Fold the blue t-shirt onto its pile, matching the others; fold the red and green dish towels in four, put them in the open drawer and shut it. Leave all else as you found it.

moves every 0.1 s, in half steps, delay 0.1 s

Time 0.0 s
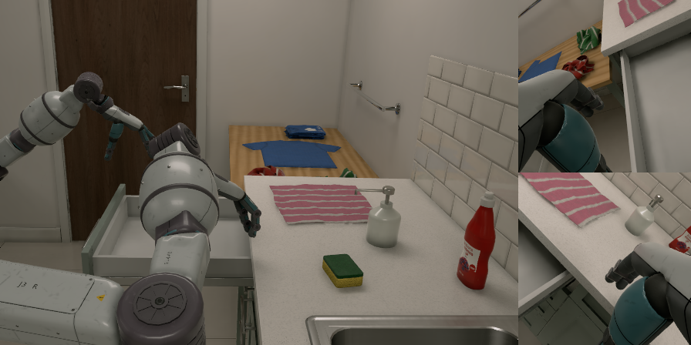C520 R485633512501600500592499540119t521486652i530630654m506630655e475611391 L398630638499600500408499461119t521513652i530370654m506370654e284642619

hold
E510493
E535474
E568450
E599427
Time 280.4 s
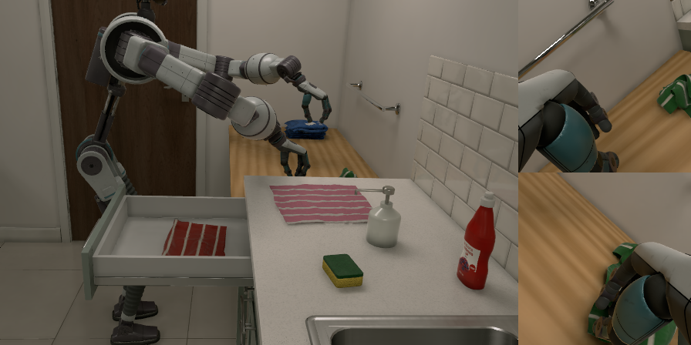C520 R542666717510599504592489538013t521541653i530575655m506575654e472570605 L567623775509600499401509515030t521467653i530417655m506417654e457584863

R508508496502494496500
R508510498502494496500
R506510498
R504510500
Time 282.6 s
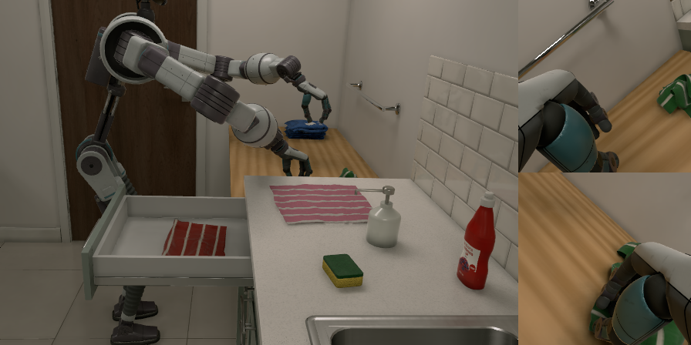C520 R545672716513599506589486542015t521541653i529576655m506576655e472573606 L566623775509600499401509515030t521467653i530417655m506417654e457584863

R506506502498504502500t500496500i500501500m500501500
R504506502500504500500t500493500i500504500m500504500
R504506500500504500500i500501500m500502500
R504506500500504502500t500492500i500504500m500505500
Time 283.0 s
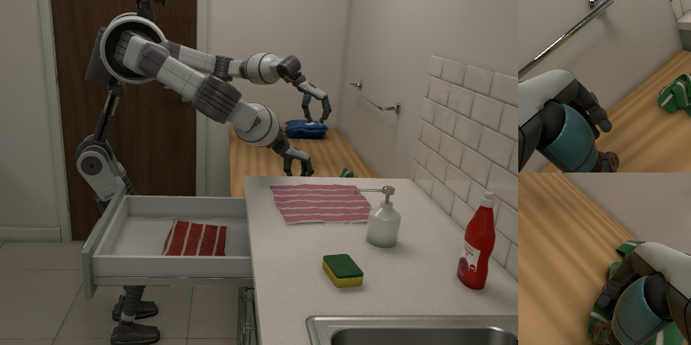C520 R546672717511599505591488540022t521536653i529579655m506578655e473573607 L566623775509600499401509515030t521467653i530417655m506417654e457584863

R506506502498504502500t500494501i500502500m500502500
R506506502498504502500t500491501i500505500m500505500
Rt500491501
R502506500500502500500e504498504
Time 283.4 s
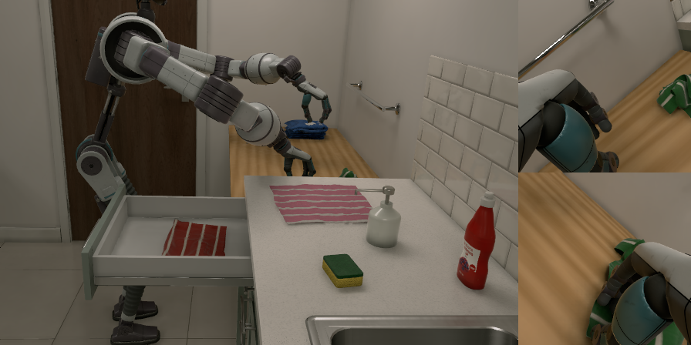C520 R547672717510599504592490537030t521532653i529582655m506583655e474574608 L566623775509600499401509515030t521467653i530417655m506417654e457584863

hold
Rt501494501
hold
Rt501496501
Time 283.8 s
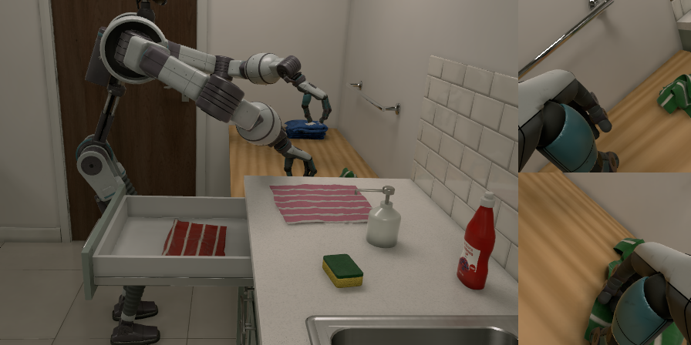C520 R548672717510599504592490537036t521528653i529585655m506585655e475573609 L566623775509600499401509515030t521467653i530417655m506417654e457584863

hold
Rt501497501
R500508498498500504500t501498501
R502508498498500508500
R502508500496500508500
R502508500496500508500t501498500
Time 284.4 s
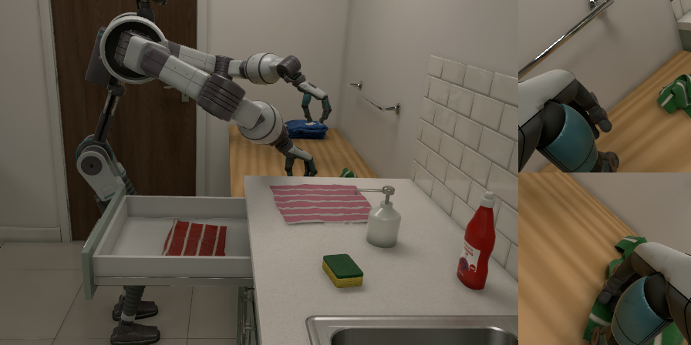C520 R548672717506600503593494537036t522529654i529585655m506585655e476572610 L566623775509600499401509515030t521467653i530417655m506417654e457584863

hold
Rt500499500
R498506500
hold
Rt500501500i500498500m500498500
R498506498t500503500m500499500
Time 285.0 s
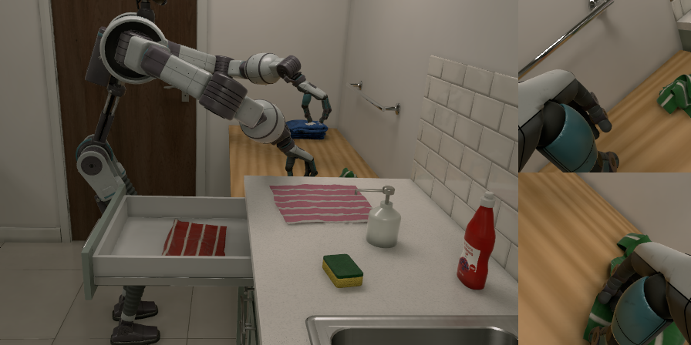C520 R548673717503600501593497537036t522529653i529585655m506585655e477571611 L566623775509600499401509515030t521467653i530417655m506417654e457584863

Rt500508499i500495499m500498499
R496506498t501512498i500493499m500496499
R496506498t501512497i500493498m500495499
R496506498i500495499
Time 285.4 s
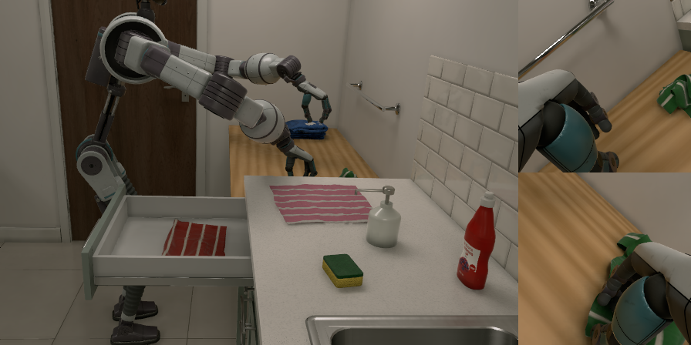C520 R547673717503600501593497537026t522536653i529580654m506583654e477571610 L566623775509600499401509515030t521467653i530417655m506417654e457584863

Rt500505499i500496499m500496500
R496504498
R496504498t500502500m500498500
R494504498t500503500i500498500m500498500
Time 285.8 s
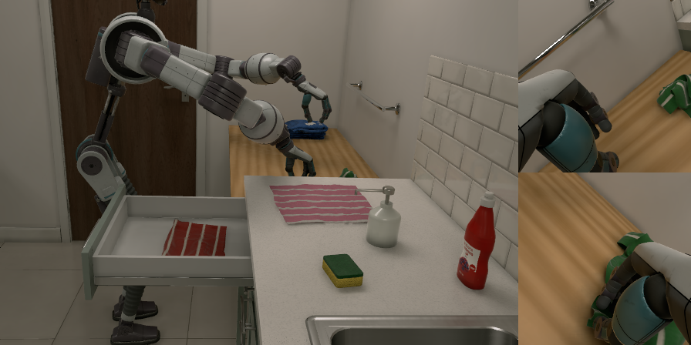C520 R547673717503600501593496537012t522544651i529574653m506578653e476572610 L567623775509600499401509515030t521467653i530417655m506417654e457584863

Rm500498500
R496504498i500498500m500498500
R496504498t500502500i500498500m500498500
R496504498t500502500i500498500
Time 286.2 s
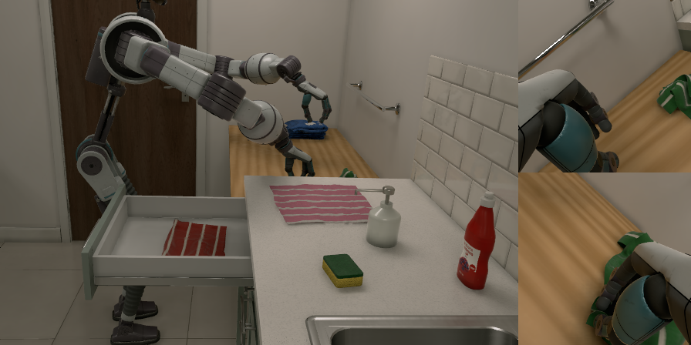C520 R546673716503600501593496537007t523547651i529572653m506576653e476572610 L567623775509600499401509515030t521467653i530417655m506417654e457584863

R496504498t500502500i500498500m500498501
R496504498t500502500i500498500m500498501
R496504498t500502499m500497500
Rt500503499i500497499
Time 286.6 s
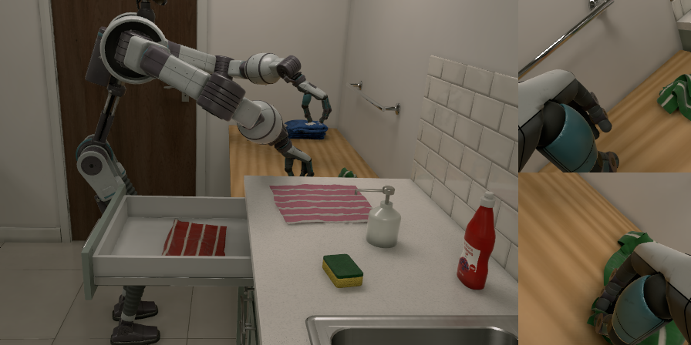C520 R546673716503600501593496537003t523549651i529570653m506574653e476572609 L566623775509600499401509515030t521467653i530417655m506417654e457584863

R498504500500502502500m500498500
hold
hold
hold
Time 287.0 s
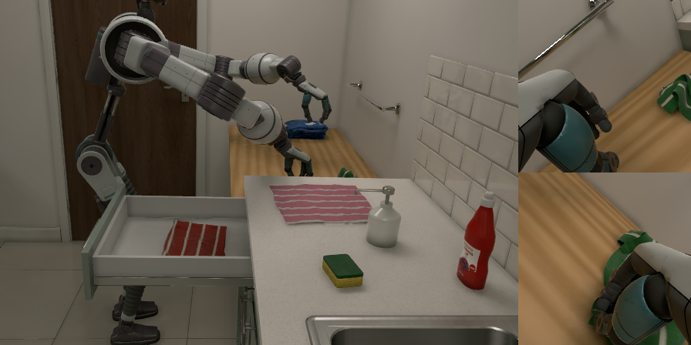C520 R545673716503600501593497536001t523549650i529569653m506571653e476572609 L567623775509600499401509515030t521467653i530417655m506417654e457584863

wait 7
R498500498
R498494498
R498490500m500499500
R500490500
R500490500
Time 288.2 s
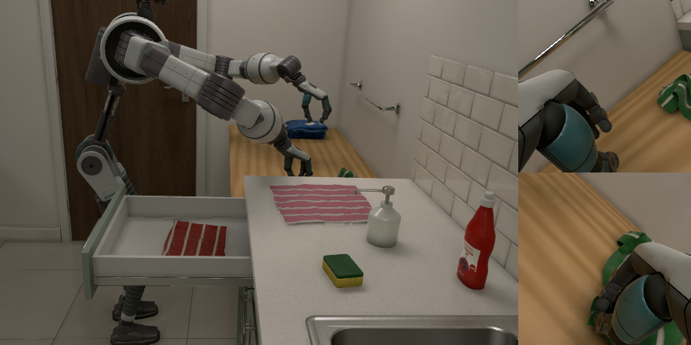C520 R545672716503600501593497536000t523549650i529569653m506571653e475571609 L567623775509600499401509515030t521467653i530417655m506417654e457584863

R498488500
R490484500
R484482501500500498500t500503499
R480482501502498496500e492490488
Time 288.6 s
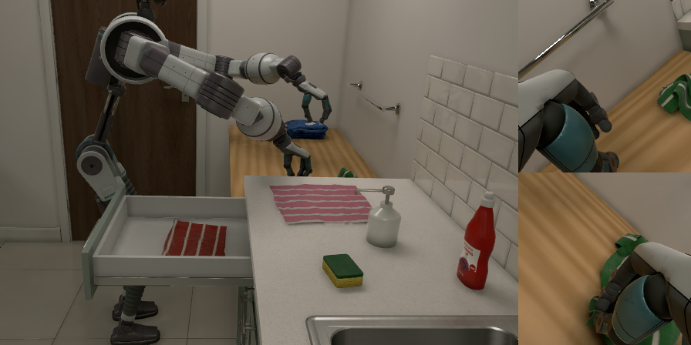C520 R544669716503600501593497536000t523549650i529569653m506571653e475570608 L567623775509600499401509515030t521467653i530417655m506417654e457584863

R480482499502498496500
R482480499502500496500
R484480501
R490490500
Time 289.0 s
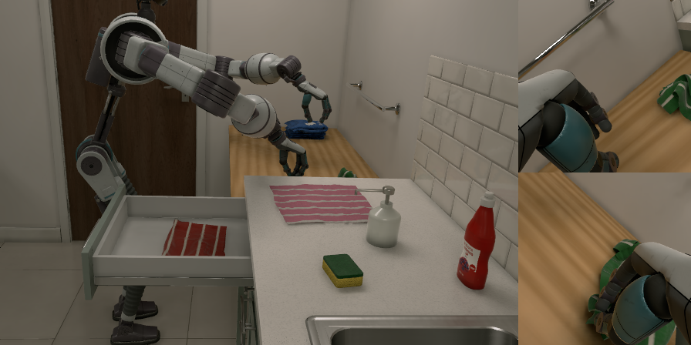C520 R540665716506600503593493537000t523550650i529570653m506571653e472569605 L567623775509600499401509515030t521467653i530417655m506417654e457585863

R496496500500500500500
hold
hold
hold
L517514481t500499500i500502500m500501500
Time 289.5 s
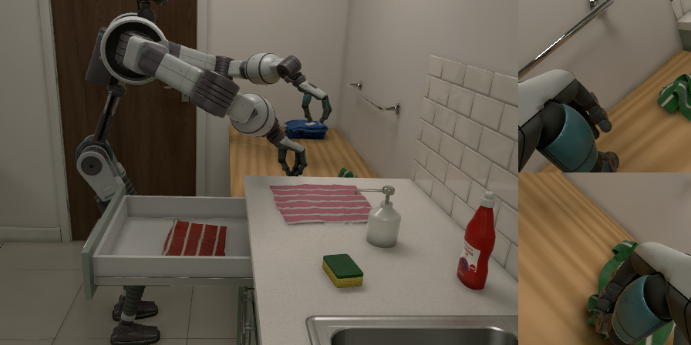C520 R539664716506600503593493536000t523550650i529570653m506571653e471568604 L567623775509600499401509515030t521467653i530417655m506417654e457585863

L537528462500498500500t500498500
L546538450t500494499i500504499m500502500
R502502498 L546536450500498500500t500501500i500501500m500499500
L544536452500498500500t500497500i500503500m500501500e532506441
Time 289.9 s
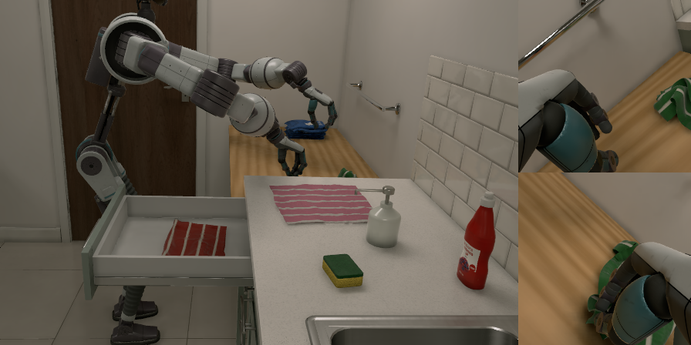C520 R539664716506600503593493536000t523550650i529570653m506571653e471568604 L574629767508600499401508514025t522464652i530420654m506418654e461587855

L542534454500496500500t500502501i500499501e530502439
L542534454t500499500i500501500
L544536452500498500500t500501500i500499500
L544538454500498500500t500501500i500499500
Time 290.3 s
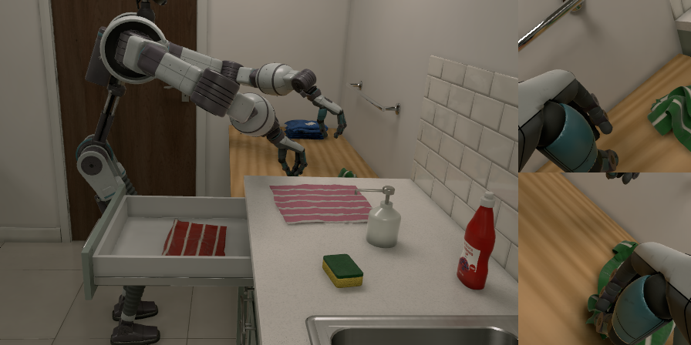C520 R539664716506600503593493536000t523550650i529570653m506571653e471568604 L583636758507600499401507512025t521464653i530420655m506419654e468588842

L546536452
L544536454500498498500
L540536454500496498500
L532534461502496500500e517500437
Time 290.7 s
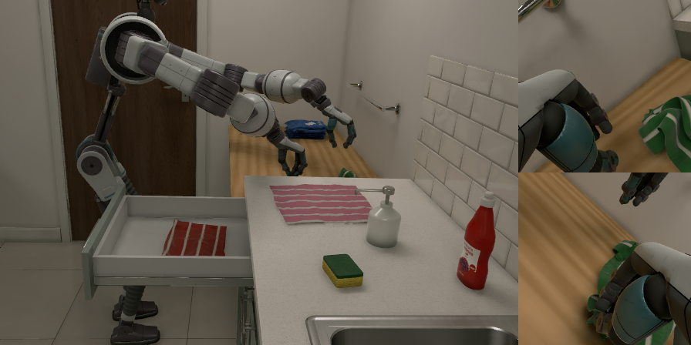C520 R539664716506600503593493536000t523550650i529570653m506571653e471568604 L593644748506600499401507510026t521465653i530419655m506419654e473590826

L523534467502496500500e514498445
L519534473500496500500e508500452
L517532473500496502500e510494454
L515534473e514484453
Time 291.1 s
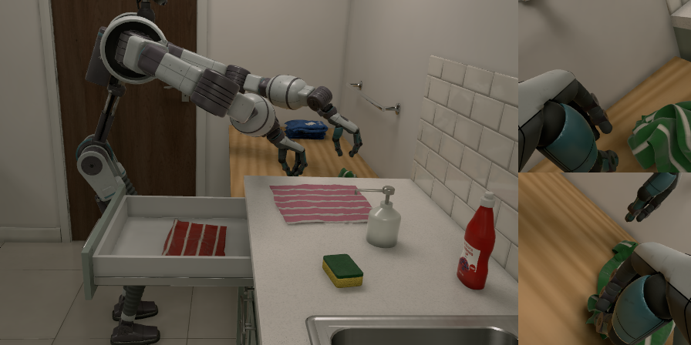C520 R539663716507600503593493536000t523550650i529570653m506571653e471568604 L598651741505600500400505507026t521465653i530419655m506419654e476590814

L517534471500496502500e512480453
L521528473e512478447
L515532473500496500500e506492444
L509518484500498500500e503500464
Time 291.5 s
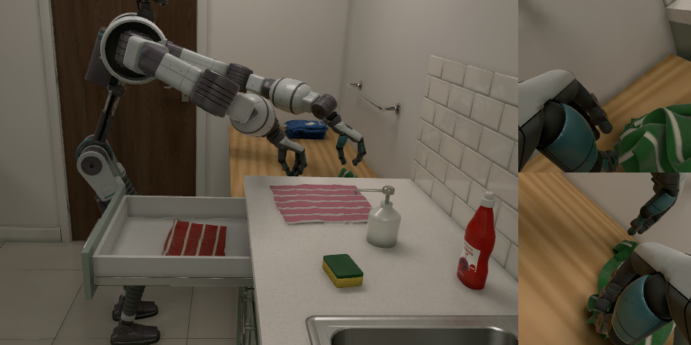C520 R539664716506600503593493536000t523550650i529570653m506571653e471568604 L601658735503600500400503505026t521465653i530419655m506419654e479586803

L504506494
hold
hold
hold
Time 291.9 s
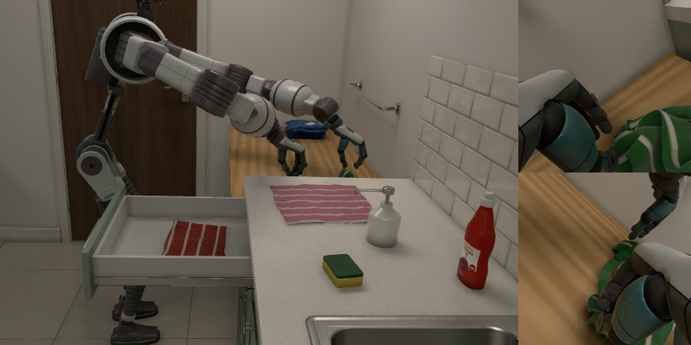C520 R539664716506600503593493537000t523550650i529570653m506571653e471568604 L602660734503600500400503505026t521465653i530419655m506419654e479586798

hold
hold
L500498498
hold
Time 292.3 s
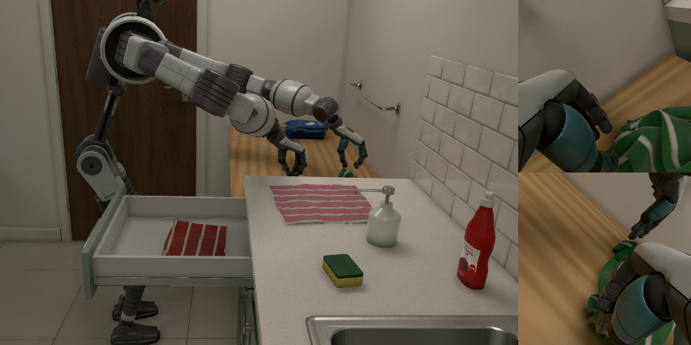C520 R539664716506600503593493536000t523550650i529570653m506571653e471568604 L602660734503600500400503505026t521465653i530419655m506419654e479586798

hold
hold
hold
L500514500
L500528502
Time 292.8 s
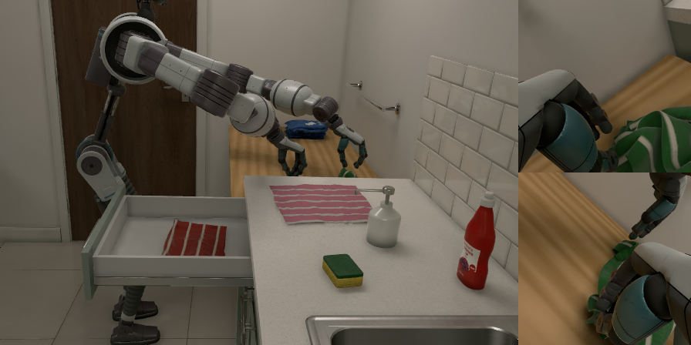C520 R539664716506600503593493537000t523550650i529570653m506571653e471568604 L602660734504600500400504505026t521465653i530419655m506419654e479586798

L498536502
L500532500
L500532502
L500530500
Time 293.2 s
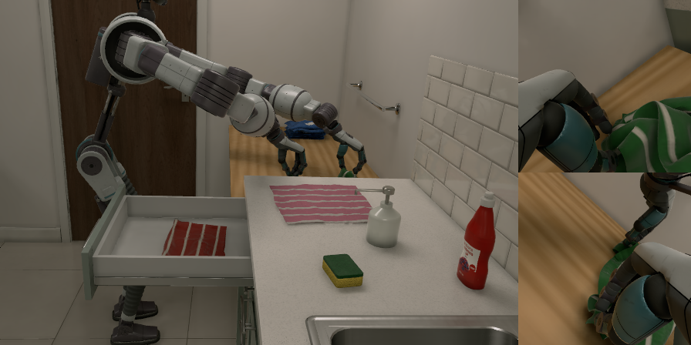C520 R539664716506600503593493537000t523550650i529570653m506571653e471568604 L602667734503600500400503505026t521465653i530419655m506419654e478589796

L500526502
L500520500
L500516502
L500516500
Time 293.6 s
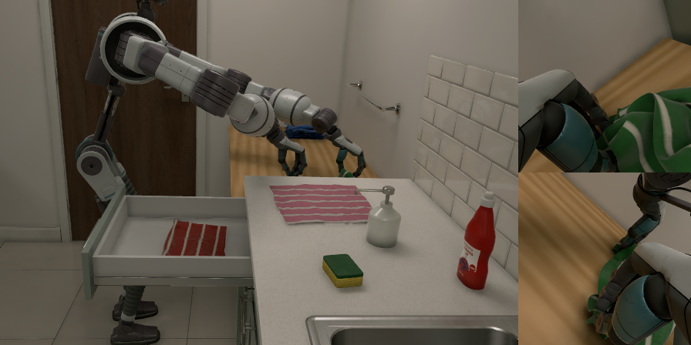C520 R539664716506600503593493536000t523550650i529570653m506571653e471568604 L602672734503600500400503505026t521465653i530419655m506419654e477591793

L500514500
L500514498
L500512500
hold
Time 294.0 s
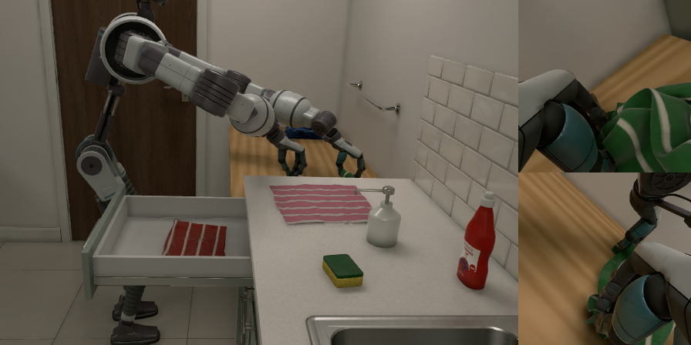C520 R539664716506600503593493536000t523550650i529570653m506571653e471568604 L602675734504600500400504505026t521465653i530420655m506419654e477592791

hold
hold
Li501498500
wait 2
L502506500
hold
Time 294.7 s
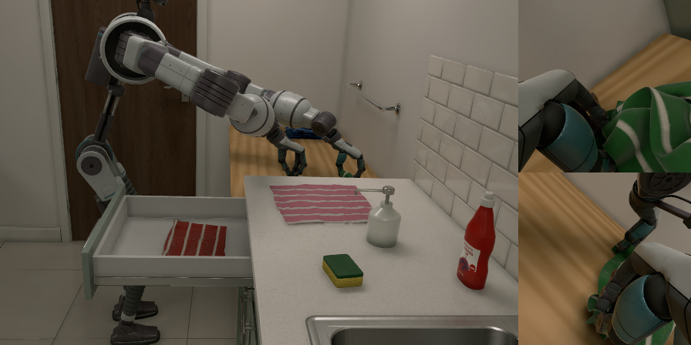C520 R539664716506600503593493537000t523550650i529570653m506571653e471568604 L602675734503600500400503505026t521465653i530419654m506419654e476593791

L500506500t500496500i499502500m500501500
Lt501491498i499505499m500502499
Lt501489497i499507498m500503499
Lt501490497i500507498m500504499
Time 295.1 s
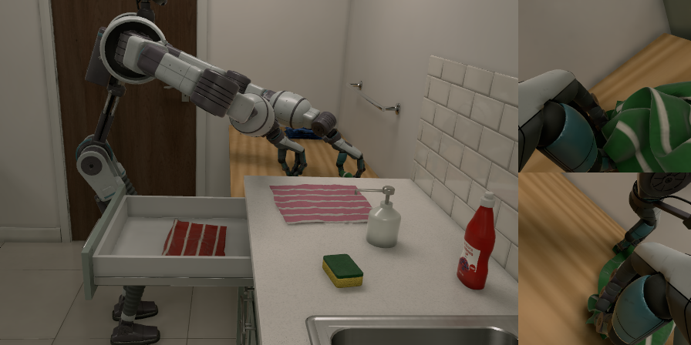C520 R539664716506600503593493536000t523550650i529570653m506571653e471568604 L602675734503600500400503505020t521461652i530421654m506420654e476593790

Lt501494499
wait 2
Lt500497500i500502500m500502500
hold
Lt500497499i500503500m500502500
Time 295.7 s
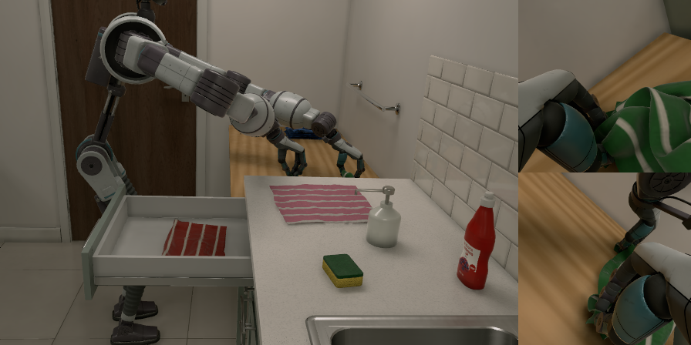C520 R539664716506600503593493537000t523550650i529570653m506571653e471568604 L602675734504600500400504505008t522454651i530426653m506424653e476593790

Lt500496499i500504500m500503500
hold
L500506500
Lt501497500i500503499m500502500
Li500504499
Lt501496499m500502499
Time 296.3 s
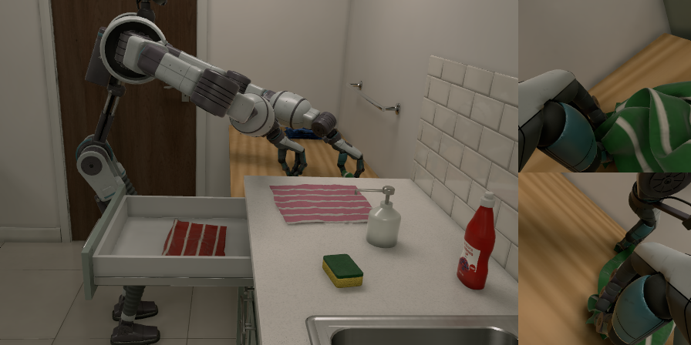C520 R539664716506600503593493536000t523550650i529570653m506571653e471568604 L602675734504600500400504505003t522451651i530428653m506427654e476593790

Li500504499m500503499
Lt501496499i500504499
hold
hold
Lt501495499i500504499
hold
Li500505499m501502500
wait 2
Lt501494498i499505498m500503499
hold
L498502502
L498498502m500502500
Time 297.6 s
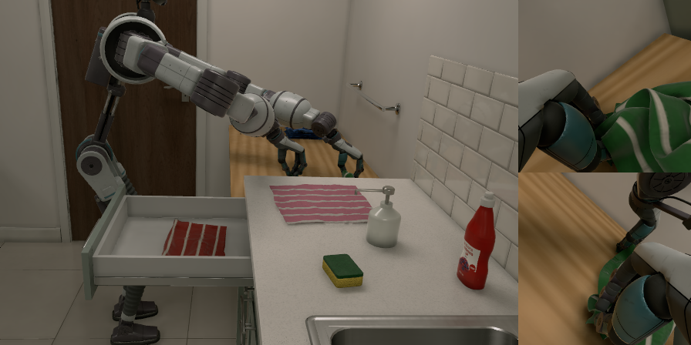C520 R539664716506600503593493536000t523550650i529570653m506571653e471568604 L602675734504600500400504505000t522450651i529430654m506430653e476593790

L500494504
L500490502
L500488502
L498488502e504488512
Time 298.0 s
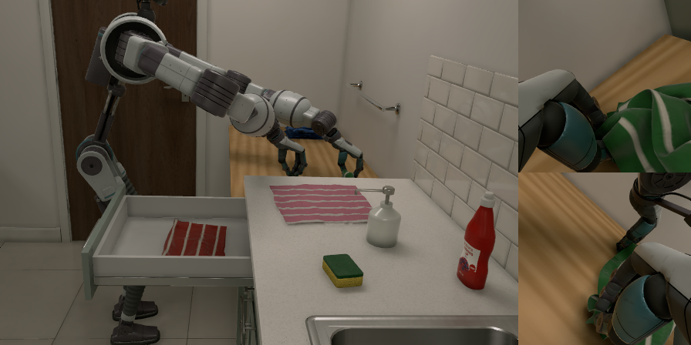C520 R539664716506600503593493537000t523550650i529570653m506571653e471568604 L602674735504600500400504505000t522450651i529430653m506431653e477593792

L492482512
L487476525500502498500
L483474533i500505499
L483474533500502498500
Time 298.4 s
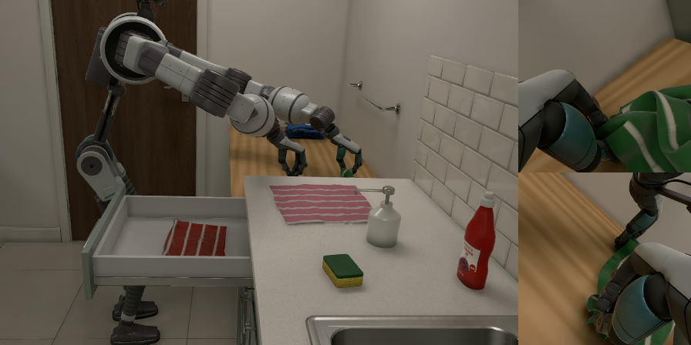C520 R539664716506600503593493536000t523550650i529570653m506571653e471568604 L600669738505600500400505505000t522450651i529430653m506431653e477591799

L483472531500502498500
L483474529500502498500i500505498
L483474529498502498500
L483474529498502498500
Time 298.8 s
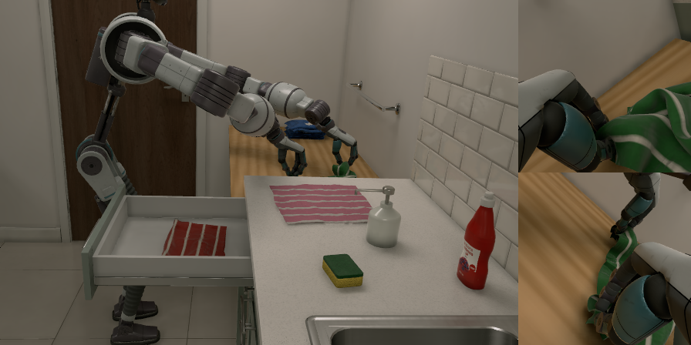C520 R539664716506600503593493537000t523550650i529570653m506571653e471568604 L596664744507600500400507506000t522450651i530430654m506432653e476590813

L483474531500502498500
L485476527500502498500e494486544
L491484516
hold
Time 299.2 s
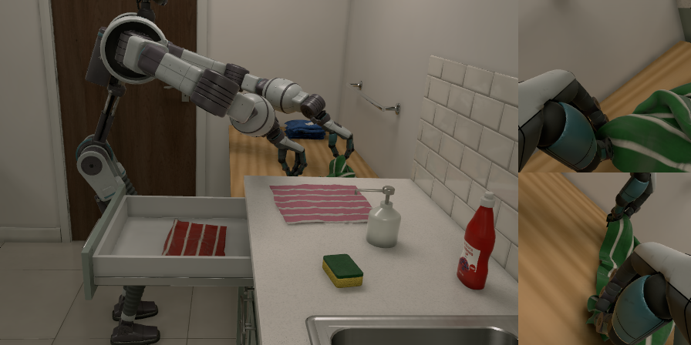C520 R539664716506600503593493537000t523550650i529570653m506571653e471568604 L593658750509600499401509508000t522450651i530430654m506432653e474589824

hold
hold
hold
L500500502
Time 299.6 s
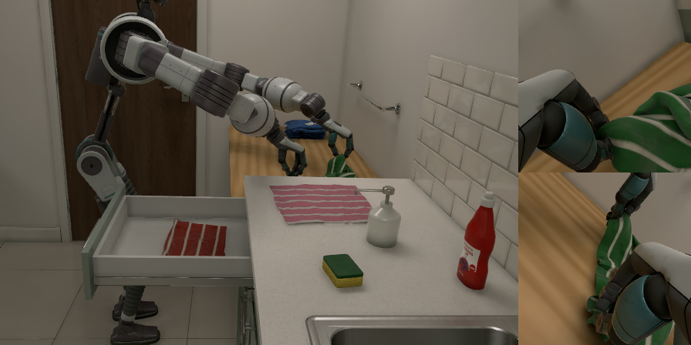C520 R539664716506600503593493536000t523550650i529570653m506571653e471568604 L593658750509600499401509508000t522450651i530430654m506432653e474588825

hold
R500498500 L498498504
R502482502502498500500 L491486516
R504466504504498498500 L481472533500502498500
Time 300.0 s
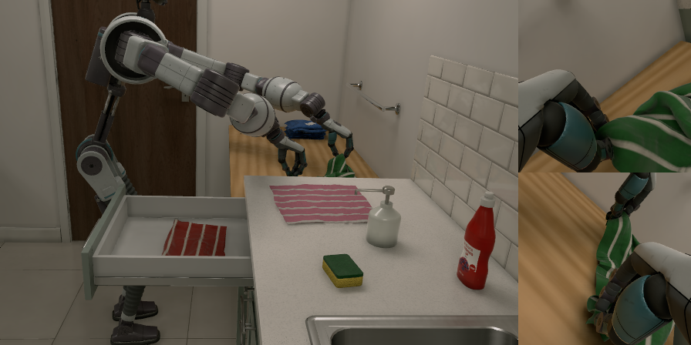C520 R539663716506600503593493537000t523550650i529570653m506571653e471568604 L593658751509600499401509508000t522450651i530430654m506432653e474588826

R506456506504496498500 L478464543
R504456506504496500500 L476466545500502498500
R506456506506496500500 L476466543500502498500
R506456504506496498500 L478466543e482482557
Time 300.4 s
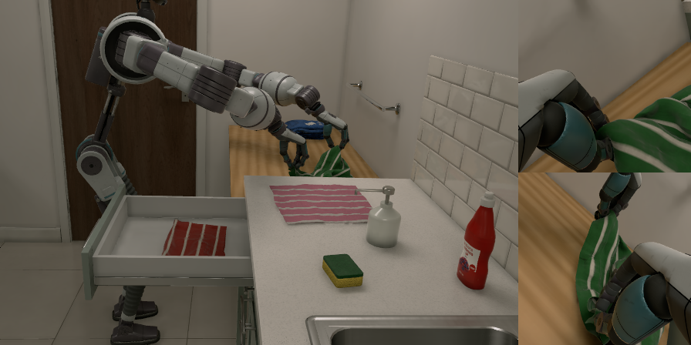C520 R540654717507600506592491539000t523550650i529570653m506571653e470565602 L588650760511599499401511509000t522450651i530430654m506432653e470586837

R506456504506496498500e494480492 L478466543500502500500e482478555
R506456504 L478464543500502498500e480480553
R506456506504498500500 L476466543e476484551
R504458506506496500500 L476468543498502498500e476484549
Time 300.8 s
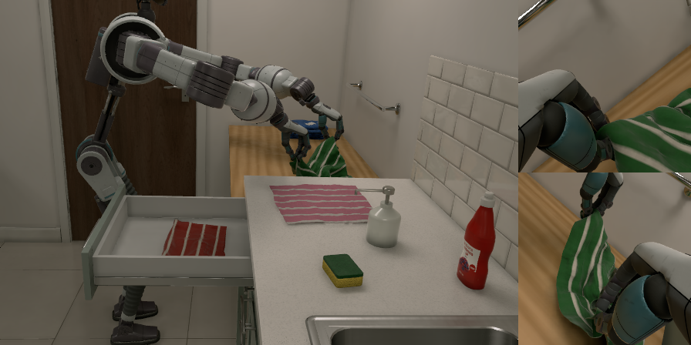C520 R542645718508599510591488541000t523550650i529569653m506571653e468561600 L583643769513599499401513510000t522450651i530430654m506432653e466582849

R506456504506496500500 L478466543
R508454504506496498500 L478464541
R508456510506496498500 L476462541500502498500
R511456514506496498500 L476458543500502496500
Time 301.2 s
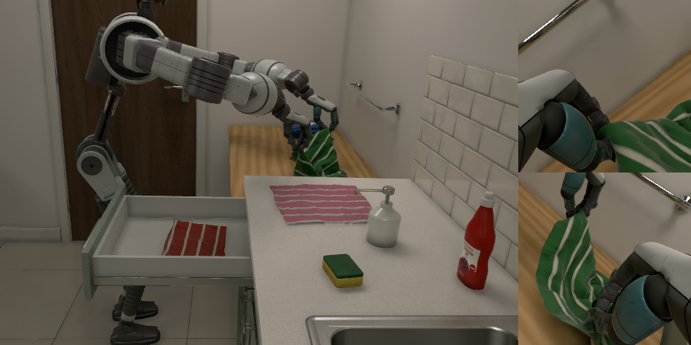C520 R543635719509599514589486543000t523550650i529569653m506571653e466558598 L578635778514599498402514511000t522450651i530430654m506432653e461579859

R513452517506496498500 L476456545500502496500
R515452517506498498500 L474458543500502496500
R513456515508498498500 L474458543498500494500e468478547
R513454516508496498500 L476458543498500494500
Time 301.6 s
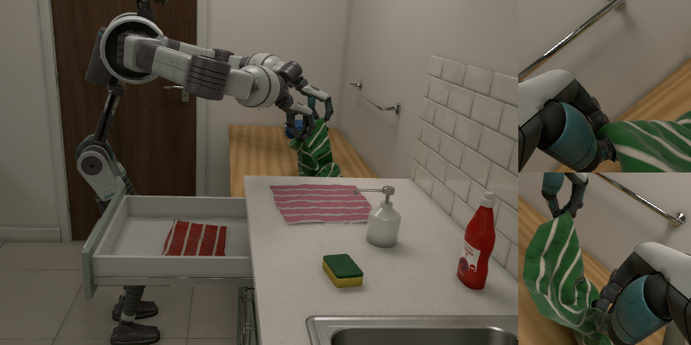C520 R546625723510598519588482544000t523550650i529570653m506571653e467556599 L573626787518598498402518512000t522450651i530430654m506432653e454576869

R513452516506496498500e504482502 L476456543500502496500
R513452517506496498500 L474456541500502496500
R513454517508496496500i500497500 L474456543500502496500
R513456515508496496500 L474460543500502496500
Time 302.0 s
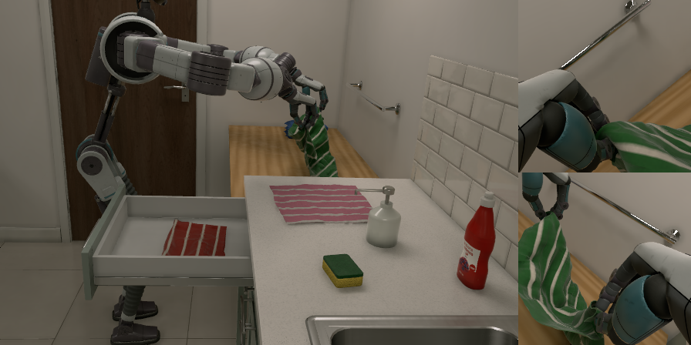C520 R548615727511596524586478546000t523550650i529570653m506571653e467553599 L568616796522597497403522513000t522450651i530430654m506432653e447571879

R515454513506496498500 L476456543498502496500
R515452515506496498500i500497499m500499500 L476456543498500496500
R513452516508498498500t500504500 L476458543500500496500e461476536
R513456516508498498500 L476458543500502496500
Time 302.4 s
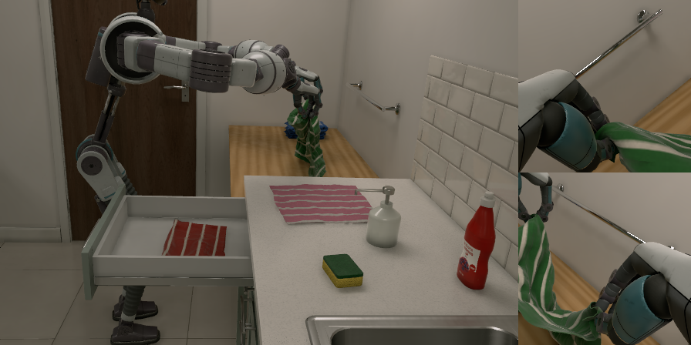C520 R551605730513595529584474547000t522549650i530569653m506570653e468551600 L563607805526597496404526513000t522450651i530430654m506432653e438569887

R513454515506496496500t500504499i500496499e508484508 L480454539500502494500
R513450517506496496500t500504499i500495499m500499500e508482508 L485452535498500494500
R513450518506498496500e508484508 L489452532498500496500
R515452517506498498500t500505498m500499500 L489450532500500496500
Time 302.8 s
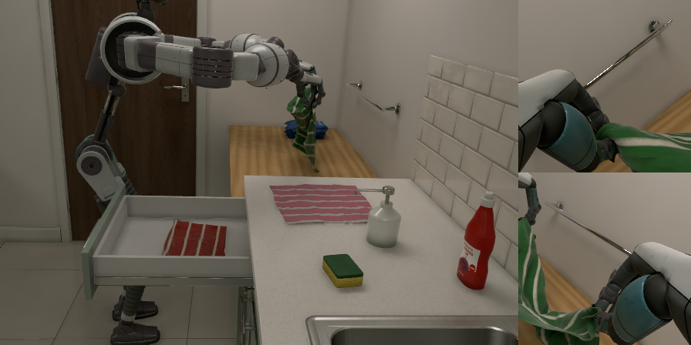C520 R554595734514593534583470548000t522550651i530569654m506569653e470548601 L559597813530595496406530514000t522450651i530430654m506432653e431564893

R515454517504498498500i500495498m500499500 L487454533500500496500
R515450519506498496500m500499500 L489452532500500494500
R513450519506496496500 L489450532498500494500
R513452517506496496500 L487450533498500494500e473478517
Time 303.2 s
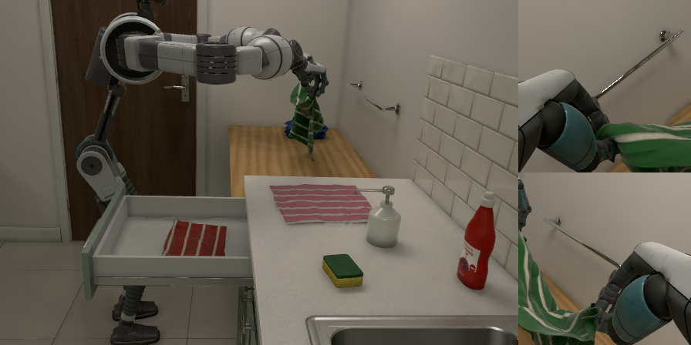C520 R557585738516591538581466548000t522550651i530569654m506568653e472546603 L557587820533594496407534514000t522450651i530430654m506432653e425560897

R513450517506498496500 L487450533500500494500e473476517
R511454518504498496500 L489456530500500496500e475480515
R506472510 L495474518
R504490502502500500500 L498490508
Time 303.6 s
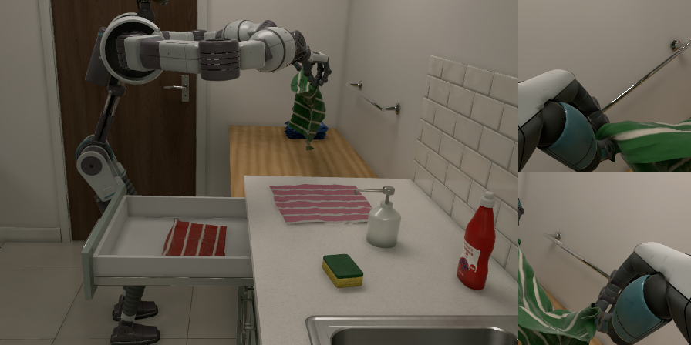C520 R559575742517590541579463549000t522550651i530569654m506568653e474544605 L555577827537593495408537514000t522450651i530430654m506432653e420556901

L500502500500500500500
L502500498
R500500500
hold
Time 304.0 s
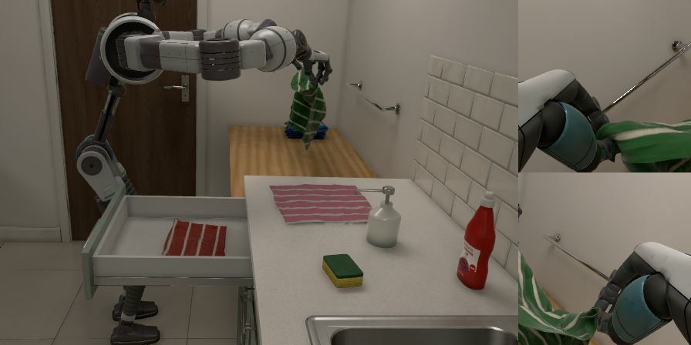C520 R560574742517589541579462548000t522550651i530569654m506568653e474543605 L555577827537593495408537514000t522450651i530430654m506432653e419556901

hold
L500498502
hold
hold
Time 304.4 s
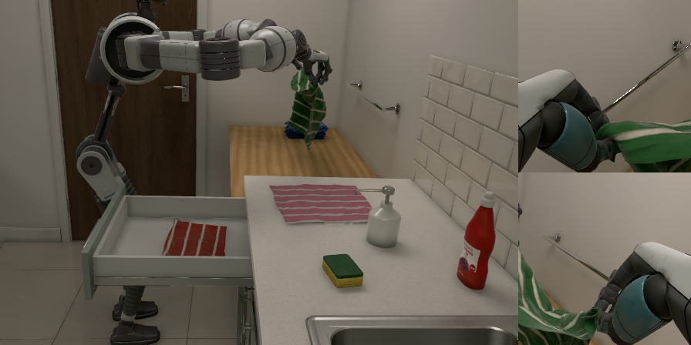C520 R559574742517589541579462548000t522550651i530569654m506568653e474543605 L555577827537593495408537514000t522450651i530430654m506432653e419556901

hold
hold
hold
hold
